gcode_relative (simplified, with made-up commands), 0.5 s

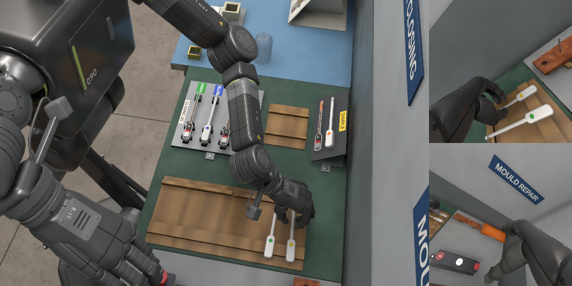R 312 -384 493, 0 0 -100, 100 0 0, 96, tips 15 -12 123, 21 106 124, 4 106 125, -13 107 122, -28 104 102. L 500 4 41, 4 1 -100, -98 -20 -4, 14, tips 15 -32 124, 24 -61 125, 6 -61 125, -10 -40 66, -21 -39 60. Base. Camera 532 -590 1102, -22 56 -80, 93 35 0

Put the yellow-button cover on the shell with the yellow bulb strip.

T1 G91 G1 X-0.1 Y0.3 Z0.1
T2 G91 G1 X5.7 Y-7.2 Z-5.0 A0.0 B0.0 C0.0 S13.9
